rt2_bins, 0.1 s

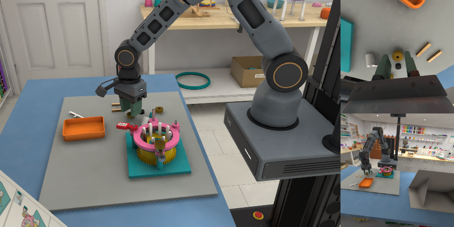R 495 -112 42, 0 0 -100, 65 -76 0, 35. Base. Camera 529 799 573, -15 -84 -52, -99 16 3

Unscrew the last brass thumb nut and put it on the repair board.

0 127 134 143 128 128 111 154 128 128 128
